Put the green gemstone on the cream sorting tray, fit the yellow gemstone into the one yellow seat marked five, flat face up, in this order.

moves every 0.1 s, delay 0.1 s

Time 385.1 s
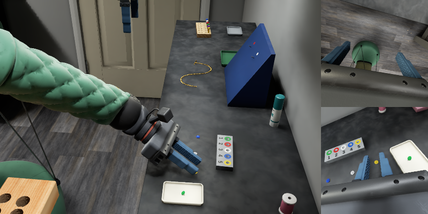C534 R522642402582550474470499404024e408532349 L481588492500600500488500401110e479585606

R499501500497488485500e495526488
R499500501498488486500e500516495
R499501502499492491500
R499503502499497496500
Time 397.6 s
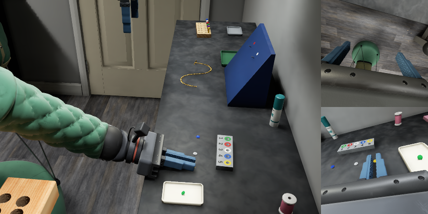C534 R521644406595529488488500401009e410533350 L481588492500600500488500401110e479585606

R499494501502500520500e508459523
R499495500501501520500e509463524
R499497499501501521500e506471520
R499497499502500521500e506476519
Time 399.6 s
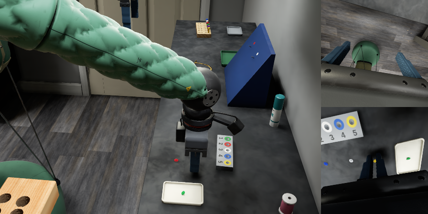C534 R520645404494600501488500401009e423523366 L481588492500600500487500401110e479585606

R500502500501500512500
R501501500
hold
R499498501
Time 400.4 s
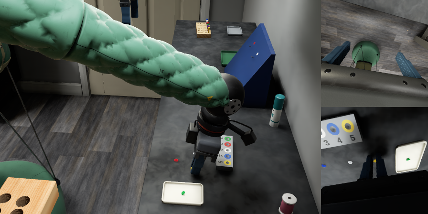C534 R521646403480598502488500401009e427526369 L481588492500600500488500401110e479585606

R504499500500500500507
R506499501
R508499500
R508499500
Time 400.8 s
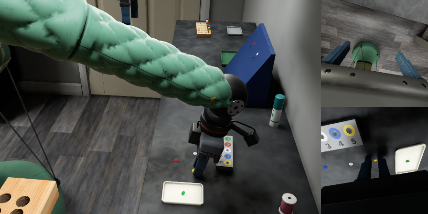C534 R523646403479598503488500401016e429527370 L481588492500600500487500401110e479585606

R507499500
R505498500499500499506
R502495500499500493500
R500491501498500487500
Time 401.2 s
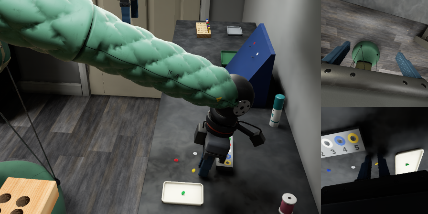C534 R526646403480598502488499401022e429527370 L481588492500600500487500401110e479585606

R497488501498500484500
R496488501498500483500
R496491501498500483500
R498493501498500484500
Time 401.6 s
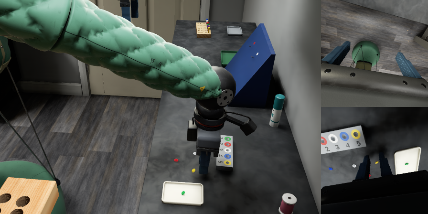C534 R525643403503600499488499401022e420519366 L481588492500600500488500401110e479585606

R498494501499500484500
R498495501499500484500e490499491
R497495501498500483500e489505487
R497497501498500484500e493505491
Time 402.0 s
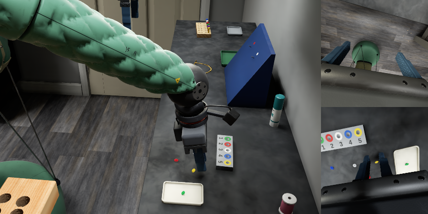C534 R525641403526597496488500401022e413515361 L481588492500600500487500401110e479585606

R498497501499500490500
hold
hold
R499499501500500500500
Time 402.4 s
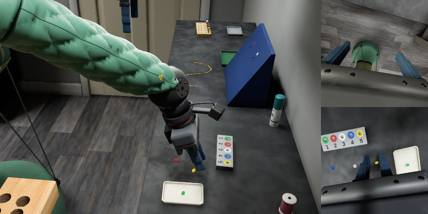C534 R525641403537593495487499401022e411514360 L481588492500600500488500401110e479585606

R499498501500499499500
R498497501500495495500
R497496501500491492500
R495496501500489490500
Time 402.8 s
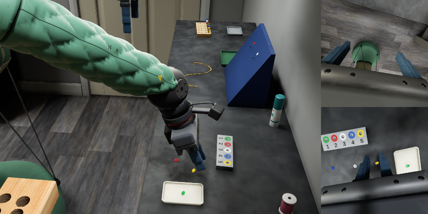C534 R524640403541591497492500400022e408515358 L481588492500600500487500401110e479585606

R495497501500488489500
R495499502500488489500 L499499501
R495501502501488489500
R495502502502488489500
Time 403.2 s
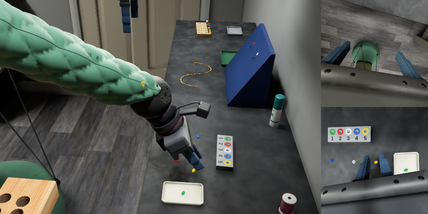C534 R523640403554584504509499400022e402519351 L481588492500600500488500401110e479585606

R496502502502488489500
R497501501501492493500
hold
hold
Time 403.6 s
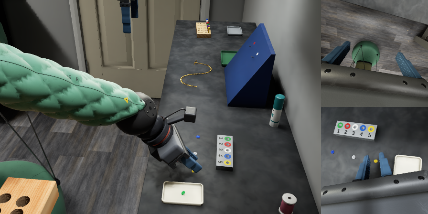C534 R522641403563577514522499403022e396526344 L481588492500600500488500401110e479585606

R499498502
R499499501500499500500
R499503501501495500500
R500506502501492500500
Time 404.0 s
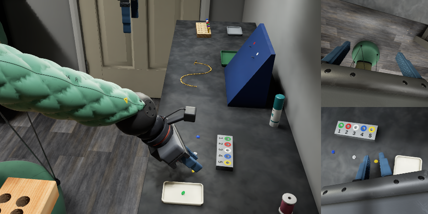C534 R522642404562577515523500403022e397525345 L481588492500600500487500401110e479585606

R500507501500494500500
R499506502
hold
R498500501
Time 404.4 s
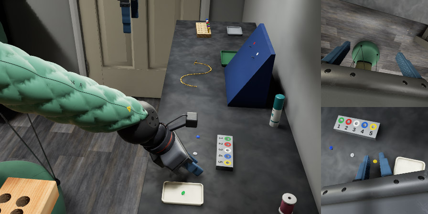C534 R522645404561577519530500405022e399525346 L481588492500600500488500401110e479585606

hold
R499499501500500500497
R499498501500500500496
hold
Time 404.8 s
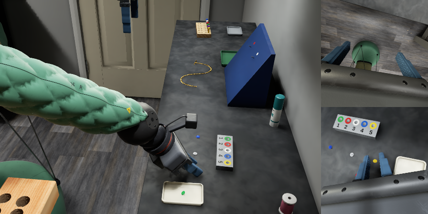C534 R522645404561577520530500405018e399524346 L481588492500600500488500401110e479585606

R498498501500500500497
hold
R499499502500500500497
hold
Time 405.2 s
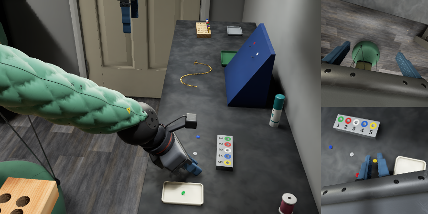C534 R522645404561577520530500405012e399524346 L481588492500600500488500401110e479585606

R499499501499500500497
hold
R498498501500500500497
hold
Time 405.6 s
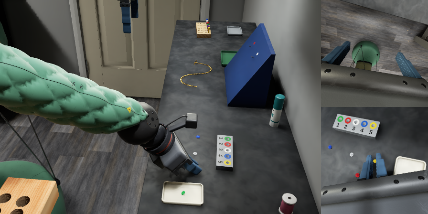C534 R522645404561577519530500405009e399524347 L481588492500600500488500401110e479585606

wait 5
R499499502
hold
hold
hold
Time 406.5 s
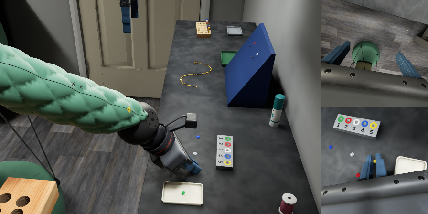C534 R522645404561577519530500405009e399524347 L481588492500600500488500401110e479585606

R502489502499501503500
R507481503498502506500e528458540
R513478504496503508500e529465540
R515485504496504510500e525489526 L499499502
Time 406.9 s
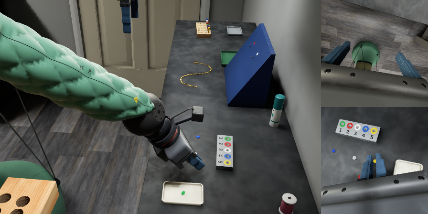C534 R525640404556581516528500404009e405512356 L481588492500600500487500401110e479585606

R518488505496504512500e523510513
R523492505497504514500e527522509 L499498500
R527494505496505515500e534522517
R527498507496506515500e540521525
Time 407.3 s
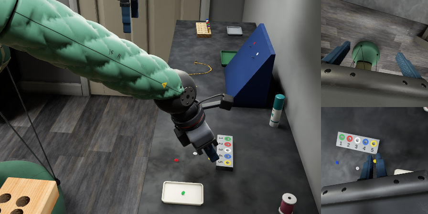C534 R535637405540591509522500402009e414515362 L481588492500600500488500401110e479585606

R524500507496506515500e540521528
R518502506497505515500
R511503504497504514500
R504502501498503508500
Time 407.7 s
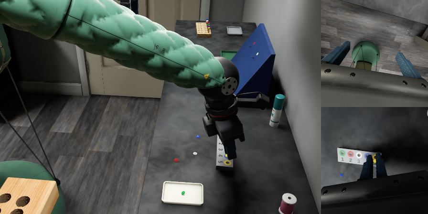C534 R543638407519598503515500401009e426520371 L481588492500600500488500401110e479585606

hold
hold
R499498501500500500500
hold
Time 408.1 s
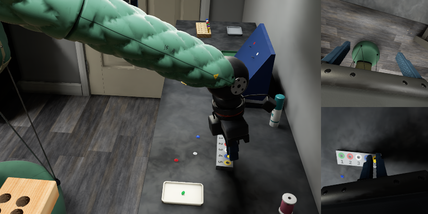C534 R543638407517598502513500401009e428521372 L481588492500600500488500401110e479585606

hold
R499498501
hold
R498497500
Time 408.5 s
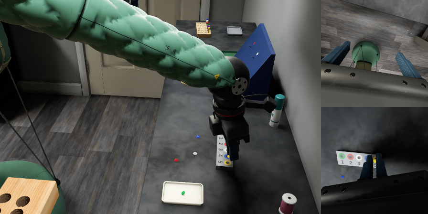C534 R544639407517599502513500401009e428521372 L481588492500600500488500401110e479585606

hold
R499497500
hold
hold
R498503501500500502500e509516502
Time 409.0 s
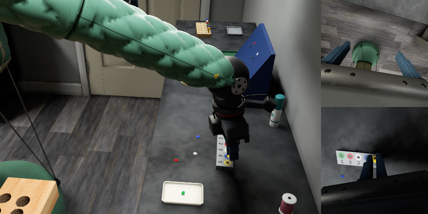C534 R543638407517599502513500401009e427521372 L481588492500600500487500401110e479585606

R496507501499500504500e512520503
R497509500499500504500e512520504
R499505501e511517504
R498503501
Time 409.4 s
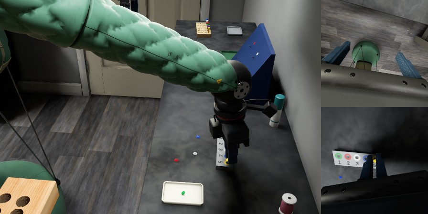C534 R543642407512599502513500401009e429525372 L481588492500600500487500401110e479585606

R498501501
hold
R499498501500500500511
hold
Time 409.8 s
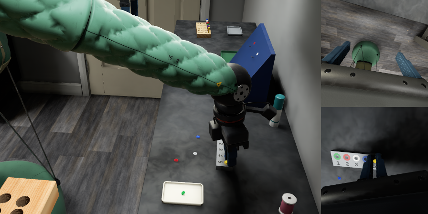C534 R543643407512599502513500401009e429525372 L481588492500600500488500401110e479585606

hold
hold
hold
hold
R498488501499500501500
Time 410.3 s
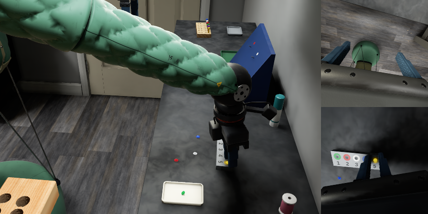C534 R543643407512599502513500401020e429525372 L481588492500600500488500401110e479585606

R496477501499500501520
R492467502500500501500
R487463502500500502500
R486464502500500503500
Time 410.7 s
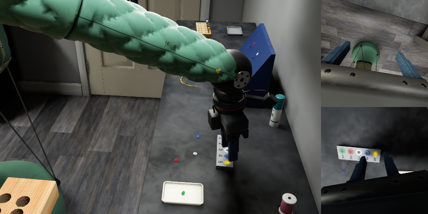C534 R539630407510599501513500401040e425519370 L481588492500600500488500401110e479585606

R486470503499500503500
R491483502
R497492501500500501500
R499499501500500501500
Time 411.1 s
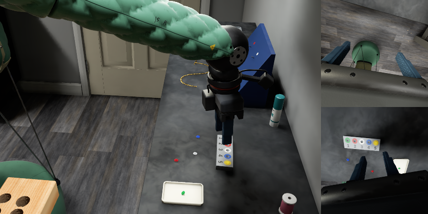C534 R536624408508600501513500401040e422515370 L481588492500600500488500401110e479585606

hold
hold
hold
hold
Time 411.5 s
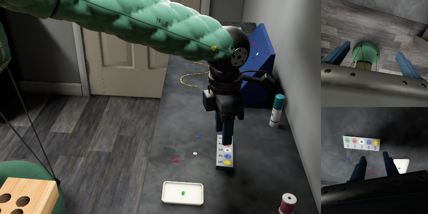C534 R537624408507600501513500401040e422515370 L481588492500600500487500401110e479585606

hold
hold
hold
R499498501
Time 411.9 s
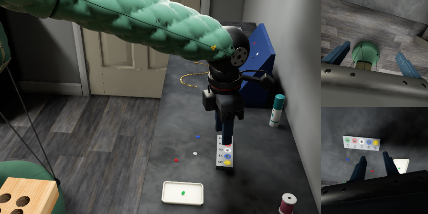C534 R537624408507600501513500401040e422515370 L481588492500600500487500401110e479585606

hold
hold
hold
hold
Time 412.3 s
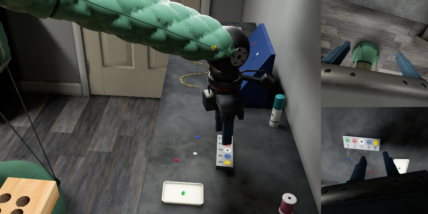C534 R537624408507600501513500401040e422515370 L481588492500600500488500401110e479585606

done
